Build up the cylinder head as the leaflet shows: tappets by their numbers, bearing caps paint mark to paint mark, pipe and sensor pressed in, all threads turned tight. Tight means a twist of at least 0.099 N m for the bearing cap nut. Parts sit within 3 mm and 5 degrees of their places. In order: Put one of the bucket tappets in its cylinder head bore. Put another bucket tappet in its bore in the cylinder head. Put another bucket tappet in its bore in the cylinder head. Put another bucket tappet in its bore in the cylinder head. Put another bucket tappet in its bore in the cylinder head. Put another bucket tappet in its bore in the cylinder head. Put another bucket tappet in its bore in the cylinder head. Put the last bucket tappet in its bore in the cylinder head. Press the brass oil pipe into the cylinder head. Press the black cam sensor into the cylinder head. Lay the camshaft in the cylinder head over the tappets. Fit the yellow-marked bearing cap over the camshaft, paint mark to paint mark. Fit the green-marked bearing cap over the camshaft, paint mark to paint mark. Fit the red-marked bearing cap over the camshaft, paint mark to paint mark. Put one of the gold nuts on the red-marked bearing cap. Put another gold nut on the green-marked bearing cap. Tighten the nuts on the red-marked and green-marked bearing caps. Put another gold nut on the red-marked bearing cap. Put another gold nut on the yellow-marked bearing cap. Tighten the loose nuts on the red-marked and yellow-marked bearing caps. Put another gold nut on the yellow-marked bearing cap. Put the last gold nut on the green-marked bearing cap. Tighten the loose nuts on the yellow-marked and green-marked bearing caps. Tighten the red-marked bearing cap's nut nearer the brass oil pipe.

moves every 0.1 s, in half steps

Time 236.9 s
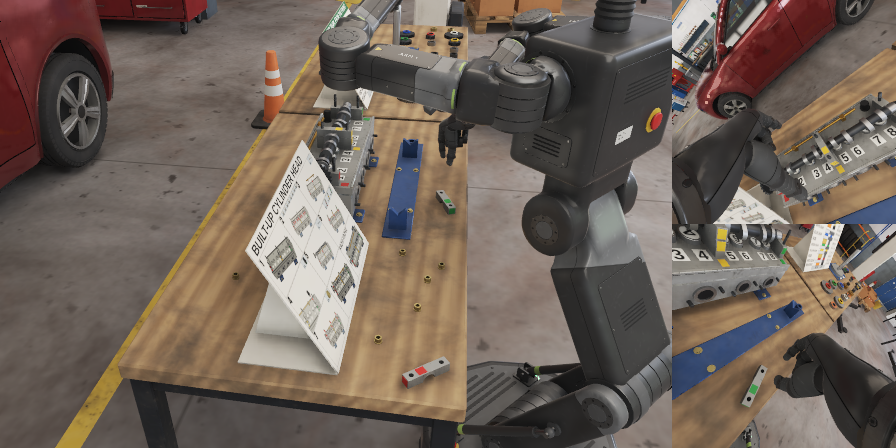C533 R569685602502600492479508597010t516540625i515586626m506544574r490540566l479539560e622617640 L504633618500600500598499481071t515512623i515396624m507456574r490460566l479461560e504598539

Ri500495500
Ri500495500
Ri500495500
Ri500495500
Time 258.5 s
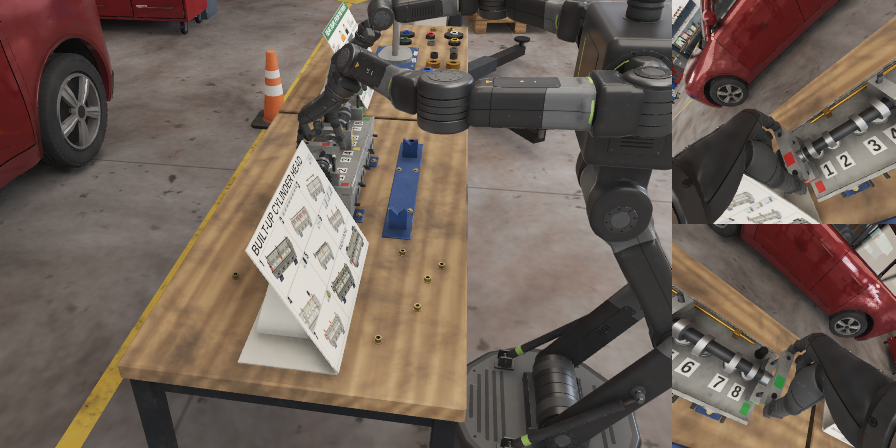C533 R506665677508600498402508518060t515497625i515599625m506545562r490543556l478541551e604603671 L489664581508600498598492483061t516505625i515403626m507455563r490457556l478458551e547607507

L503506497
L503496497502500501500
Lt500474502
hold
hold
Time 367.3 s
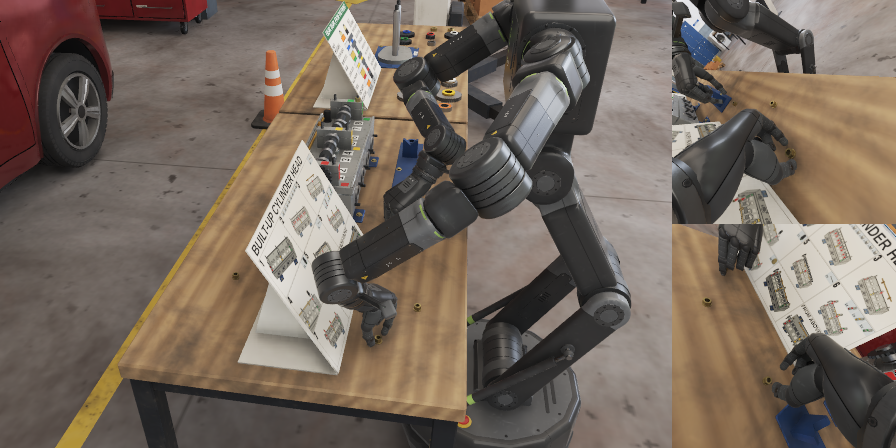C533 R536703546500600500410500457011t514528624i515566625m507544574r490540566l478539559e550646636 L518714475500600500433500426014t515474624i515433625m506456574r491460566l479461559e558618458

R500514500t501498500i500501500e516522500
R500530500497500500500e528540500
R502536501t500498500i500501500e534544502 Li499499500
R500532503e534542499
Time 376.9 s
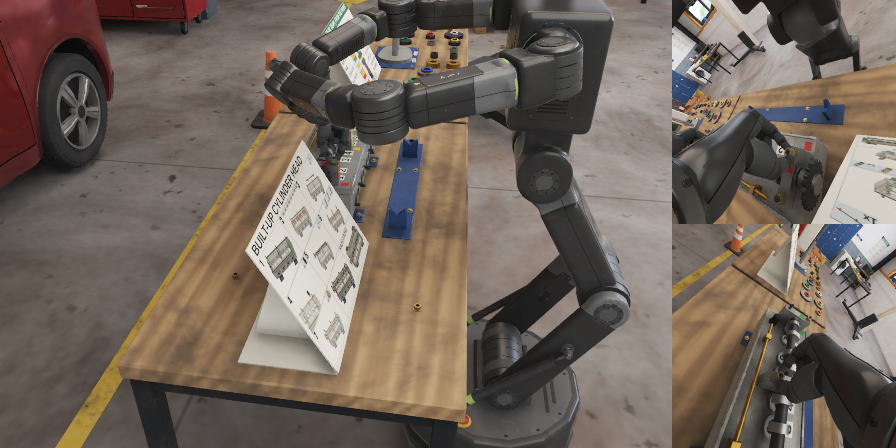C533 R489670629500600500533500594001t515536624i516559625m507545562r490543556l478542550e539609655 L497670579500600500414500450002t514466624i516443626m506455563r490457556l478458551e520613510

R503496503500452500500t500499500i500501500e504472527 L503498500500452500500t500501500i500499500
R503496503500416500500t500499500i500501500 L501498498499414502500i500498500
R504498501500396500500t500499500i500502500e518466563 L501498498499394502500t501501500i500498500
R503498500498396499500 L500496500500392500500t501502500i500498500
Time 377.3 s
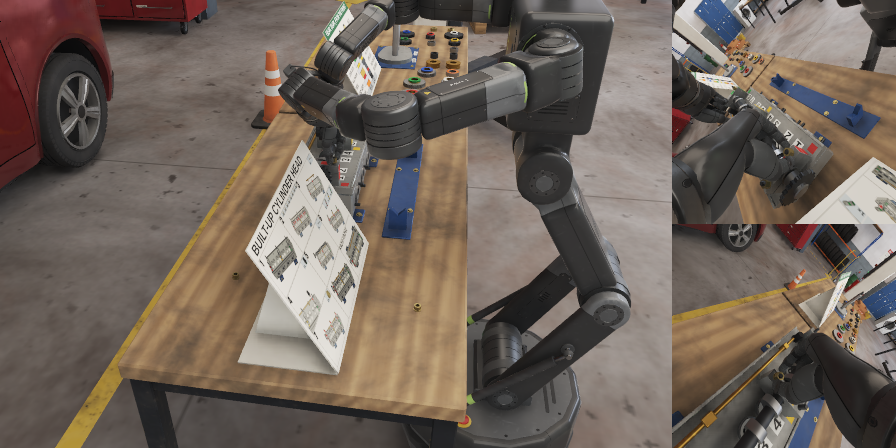C533 R489670629500600501482499598005t516533625i516561625m507545562r490543556l478542550e541602664 L497670578500600499449499414005t514467624i516440626m506455563r490457556l478458551e524613496

R502498501498406499500 L499496502503404500500t501503500i499498500
R500498503500418500500t499500499 L499496502503416500500t500502500i499498499e522468451
R500498503499424502500m500500501 L502496501502422501500t500500499m500500501
R502498501499430502500t500499500i500499500m500500502r500499502l500499501 L502496501502428501500t500499500m500499503r500501502l501502503e508456481
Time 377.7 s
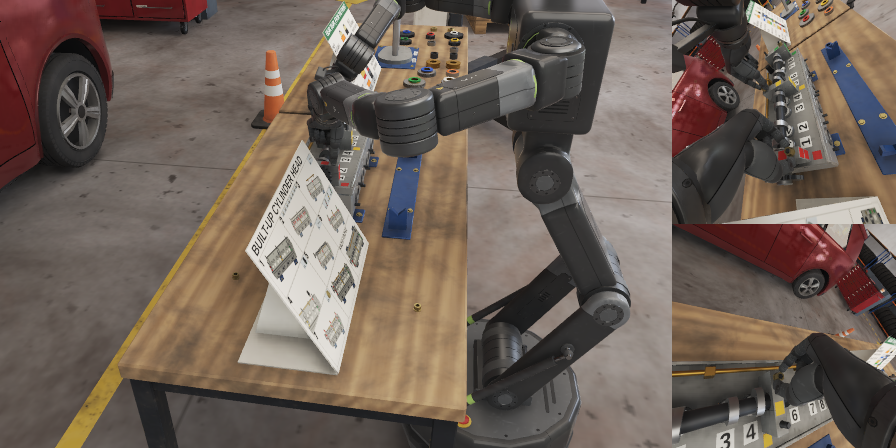C533 R489670630500600500423500563006t515532624i516561625m507545563r490543556l478542550e547598677 L496670578500600499518499402008t515469624i515437625m506455564r490457556l478459551e528607485

R503498500500432500500t500499500 L504498501502432501500m500501506r500502506l500502505
R503498500500432500500m500500502l500500501 L504498501500432500500m500503506r500501505l500501504
R502498501499430502500m500499501r500500501l501500501 L504498501500428500500m500501506l500500502
R502498501497428500500e536490544 L502496501500424500500t500501500m500500505r500502503l500500502
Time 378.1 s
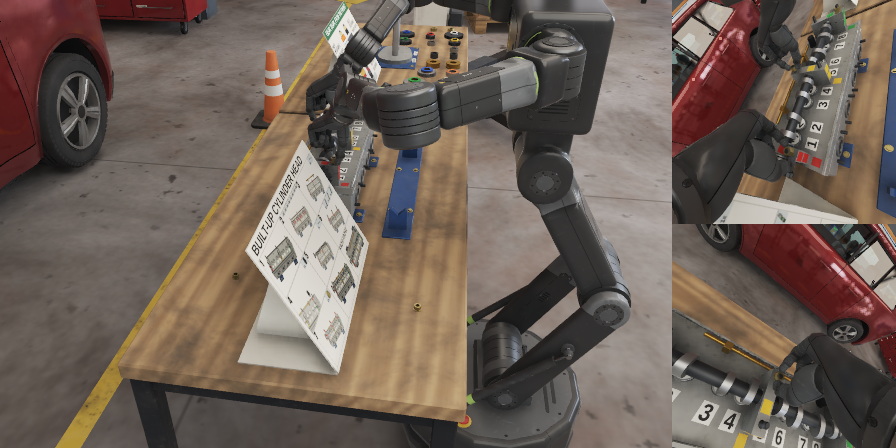C533 R489670629500600500401500517006t515531624i516561625m507544565r490542558l478541552e554597688 L497670578500600499564499423007t515469624i515436625m507457571r490459561l478460556e529603484

R502498501498426499500 L499496502502424501500r500502504
R502498501500424500500 L500498500502424501500
R502498501499424502500m500500501l500500501 L502498501499424502500m500500501l501500502
R500496500497428500500e513484513 L503498500499426502500r500499501e475514557
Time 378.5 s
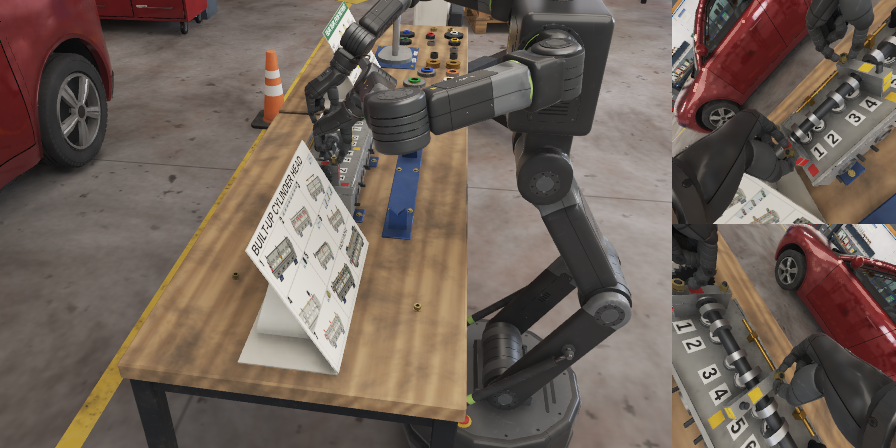C533 R489670629500600501408500461006t515531624i516561625m507544565r490542558l478541553e560595694 L497670578500600500595500469008t515470624i515436625m507456574r490461565l478461558e526609490

R500496500498436499500 L503498500500434500500r500499501
R500496500500442500500 L501498498498440499500l500500501
R501500498500444500500 L503502497498442499500
R501498498499438502500e502566504 L503498500498438499500e482512560
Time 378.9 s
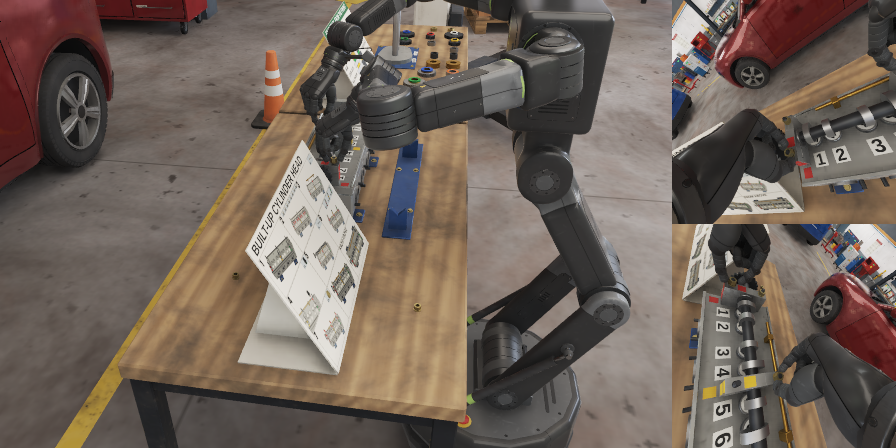C533 R488670629501600501433501426006t515531624i516561625m507544566r490542558l478541553e560596695 L496670578500600501599500514008t515470624i515437625m507456574r490460566l478460559e522612501

R501498498499430502500e500592497 L503498500498430499500
R503498500500426500500e488588480 L503498500498426499500e483496569
R503498500502414501500i499501500m500500502r500500502l500500501 L503500500498416499500e482470580
R503500497502402501500r500498503l500500503 L504500498498404499500e483450584
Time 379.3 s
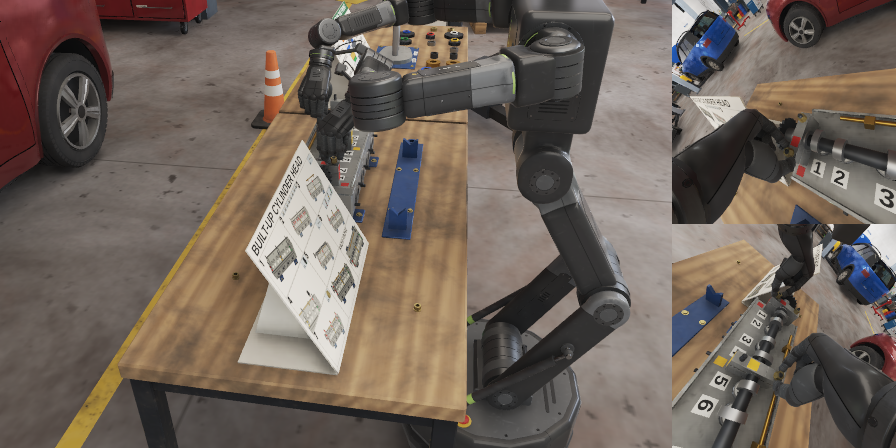C533 R488670630500600500485500401007t515531624i515561625m507544567r490542559l478541554e557612691 L497670578500600500575500566008t515470624i515437625m507456574r490460566l478460559e518610515

R503496497500394500500m499500502r500498503 L504496498500396500500e489438584
R503498497500392500500i500501500m499500502r500498503 L503496497500394500500
R503498497502406501500t500499500r500500502l500500502 L501496498498408499500
R504496495502426501500m500500502r500500502e457486414 L504498498498426499500e508432558
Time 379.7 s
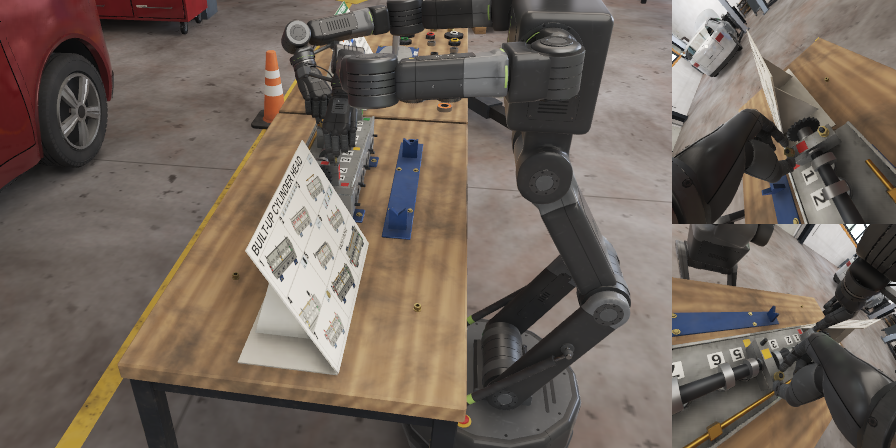C533 R489670629500600499549499413007t515531624i515563625m506544569r490540563l478541556e545614673 L497670578500600500519500598008t515470624i515437625m507456574r490460566l478460559e517606529

R503496497503454500500m500500502r500500502 L504498498500456500500e504410547
Rm500500502r500500502l501500501 L498490499500480503500
Rm500500502r500500502
Rm500500502 L501498498
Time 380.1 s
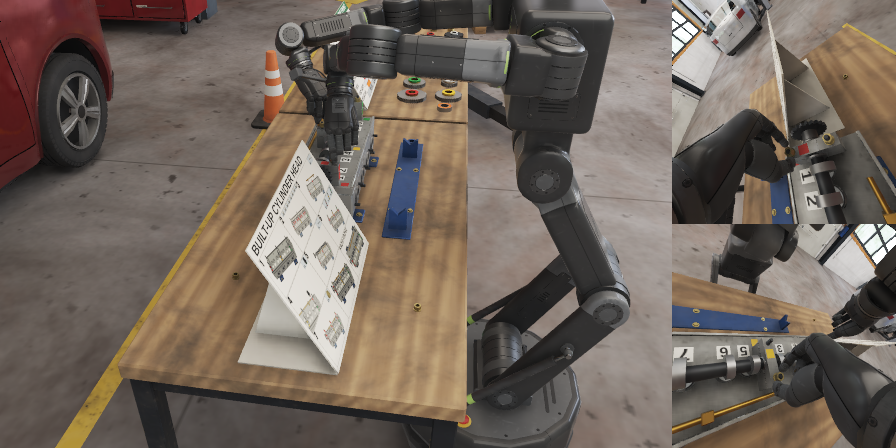C533 R489670629501600499565499424008t515530624i515563625m506544571r490540565l479541558e542612665 L497670578500600500499500600008t515470624i515437625m507456574r490460566l478460559e517594535

Rm500500502l500499501
Rm500500502
Rm500500502
Rl500499501 L503498497
hold
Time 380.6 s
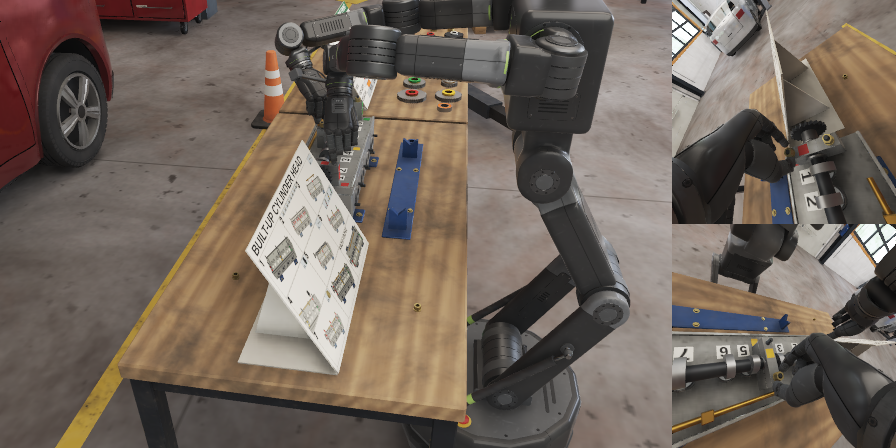C533 R489670629500600500565499424008t515530624i515563625m506543574r490540566l478539559e542612665 L497670578500600500499500600008t515470624i515437625m507456574r490460566l478460559e517594535

L501498498
hold
hold
R503498500500490500500t500503500i500497500 Lt500496500i500504500
R504498498500482500500t500504500
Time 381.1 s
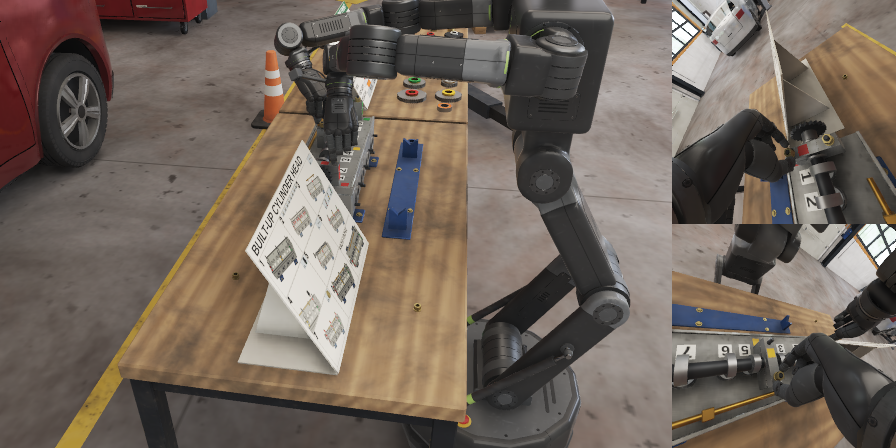C533 R489670629501600500569499427006t515532624i516562625m506543574r490540566l478539560e542612664 L497670578500600500499500600006t515468624i515438625m507456574r490460566l478460559e517594535

Ri500496500 L501498498500502500500t500496500i500504500
Rt500503500i500496500 L501498498500504500500t500501500i500505500
R503496500502502501500t500499500i500496500 L501498498500506500500
R503496500502512501500t501500500i500499500 L501498498500512500500t500499500i500501500
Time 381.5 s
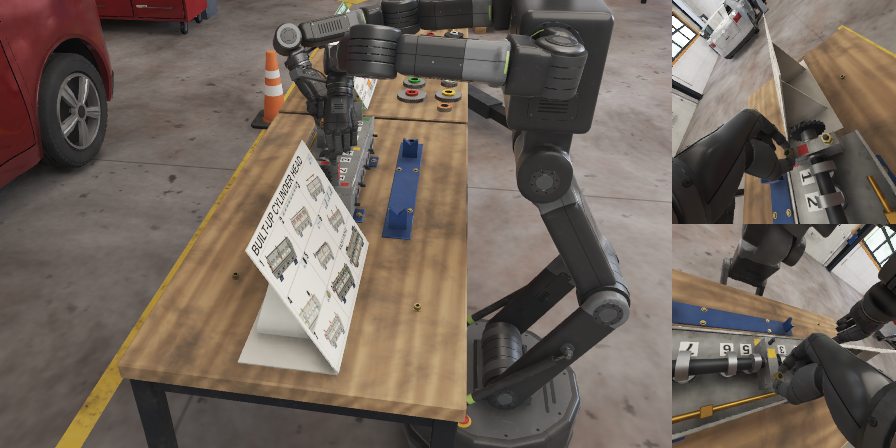C533 R489670629500600500570500429004t515533624i516559626m506543574r490540566l478539560e541612663 L497670578500600500503500600004t515468624i516442626m507456574r490460566l478460559e517594535

R503498500500548500500t501507498i501494498m500500499r500500499l501500499 L501498498502546501500t501492498i501506497m500500499r500500499
R502500501499586502500t501514496i502488495m500500497r500500497l501500497e543508596 L501498498502584501500t501485496i502512495m500500497r500500497l500500497
R503498503499606502500t502517495i503485494 L503498500500602500500t502482494i503516494l501500497
R503498503499610502500t502515495m500500497r500500497l501501497 L503498500500606500500m500500497r500500497e505462453
